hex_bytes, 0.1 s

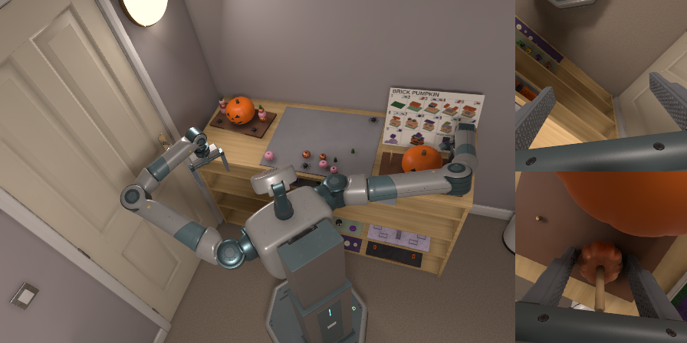R 639 1542 1126, 0 100 0, 2 0 100, 68. L -468 1288 1063, 0 100 0, -87 0 -49, 128. Base. Camera 1581, -16 76 63, 98 20 0

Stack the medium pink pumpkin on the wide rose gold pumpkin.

84A81A6F180780381D77D800800800800800800000800800800
